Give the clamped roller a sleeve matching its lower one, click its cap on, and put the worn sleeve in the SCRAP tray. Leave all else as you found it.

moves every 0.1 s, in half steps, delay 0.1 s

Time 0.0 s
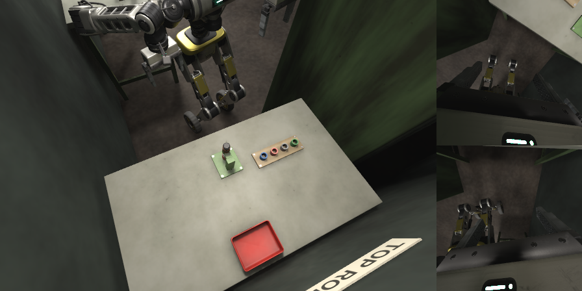C564 R457645392500600500422500437110e395610421 L553618422500600500422500437110e581577488

hold
B502500496
B507500487
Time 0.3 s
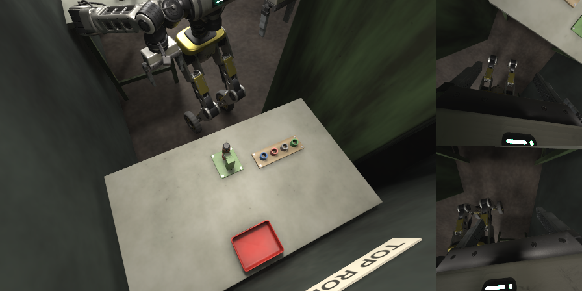C564 R457645392500600500422500437110e395610421 L553618422500600500422500437110e581577488

B514500473
B521499460
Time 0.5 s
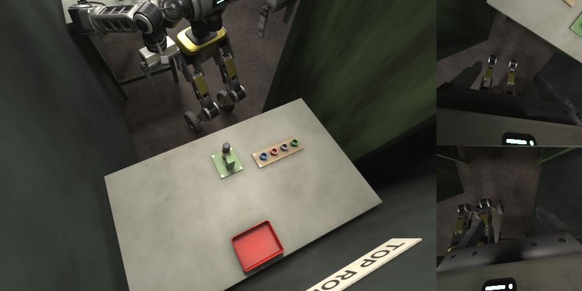C564 R456645392500600500420500439110e394610422 L552618420500600500421500439110e582577485

B527499449
R497500499 L499500496 B531498440
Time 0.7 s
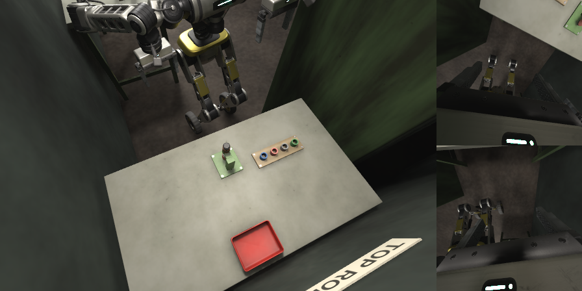C564 R451645390500600500416500445110e392610425 L550618411500600500417500445110e583577477

R498500501 B534498433
B537498429
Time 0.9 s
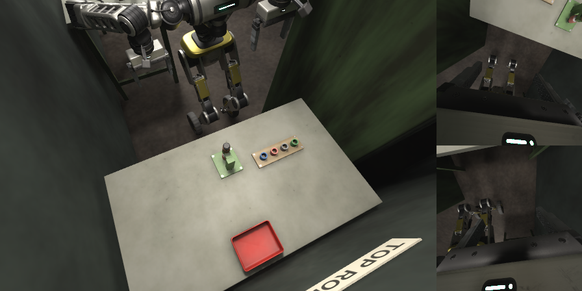C564 R445645389500600500412500453110e389610429 L545618400500600500412500453110e584577463

L498500501 B538497427
B538497427
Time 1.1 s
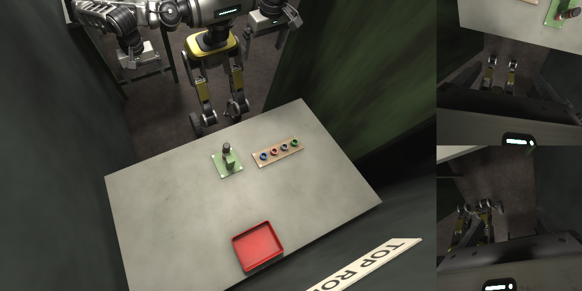C564 R437645389500600500407500464110e387610434 L538618388500600500407500463110e584577447

B536498430
B533498435
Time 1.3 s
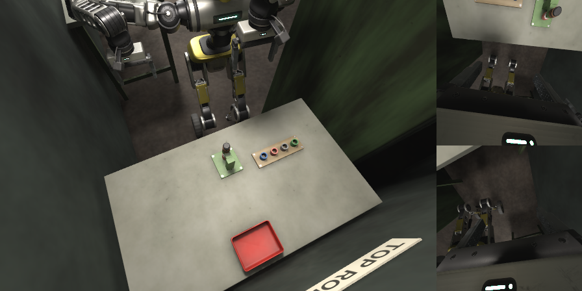C564 R429645389500600500403500474110e384610440 L529618377500600500403500474110e582577430

B529498443
L500500500 B524499453
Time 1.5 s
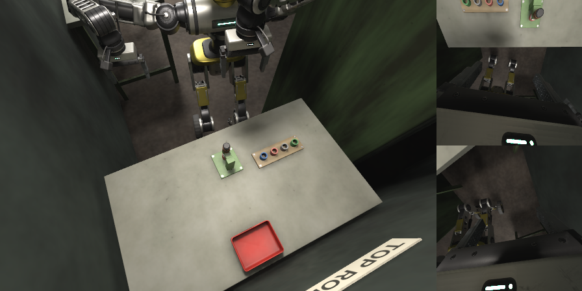C564 R423645390500600500401500484110e383610445 L521618369500600500401500484110e578577415

B518499465
L503500501 B512500477
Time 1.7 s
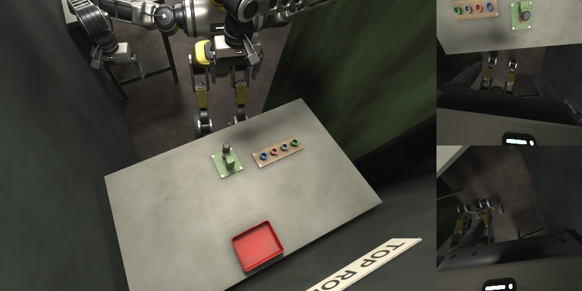C564 R418645390500600500400500490110e382610449 L515618363500600500400500490110e575577404

R500500500 B506500490
R502500499 L503500501 B507500499
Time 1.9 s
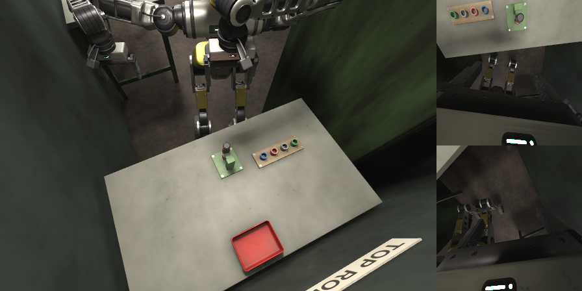C564 R416645391500600500400500493110e382610451 L512618360500600500400500493110e572577398

B519500501
B535500500
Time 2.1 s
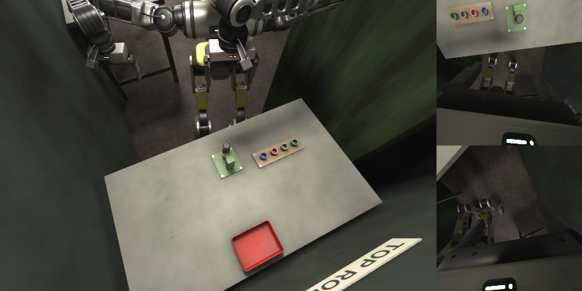C564 R417645389500600500400500493110e382610450 L513618359500600500400500493110e573577397

B547500500
B555500500
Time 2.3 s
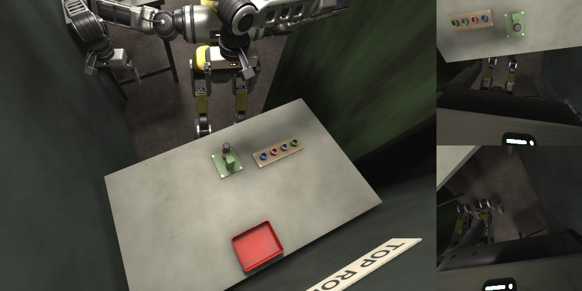C564 R417645380500600500400500493110e382610443 L513618350500600500400500493110e573577390

B558500500
B556500500
